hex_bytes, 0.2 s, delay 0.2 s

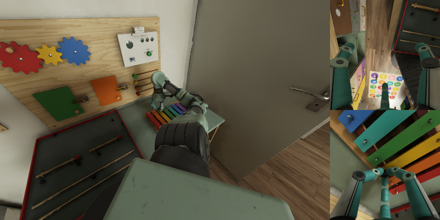R -42 529 611, -1 100 0, -50 0 -86, 9, tips 0 -12 146, 10 6 146, -12 6 146. L -565 301 -52, 0 100 0, 27 0 96, 142, tips 0 82 147, 71 -41 147, -71 -41 147. Base. Head -75 41. Camera 591, 0 66 75, 100 0 0

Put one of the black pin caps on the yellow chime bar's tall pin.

800800800800800800E6B8007DD8058198148047F180E801800800800800800800000800800800800800800800800800800800800800800
